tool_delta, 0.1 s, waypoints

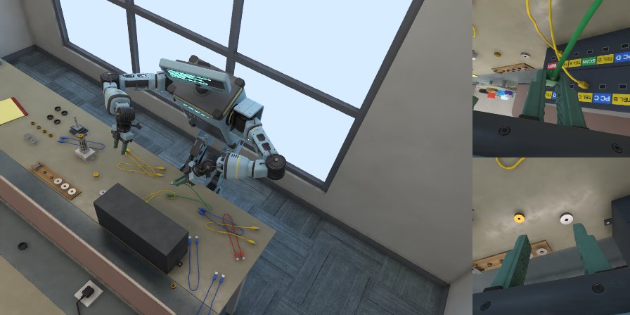R -436 1355 1268, -20 95 -23, 75 0 -66, 50. L -122 1387 1108, -73 67 -9, 12 0 -99, 13. Base. Camera 1568, 9 72 68, 99 -12 0

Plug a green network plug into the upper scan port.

R495533493504519516500 L445500450499504498487 B500500500
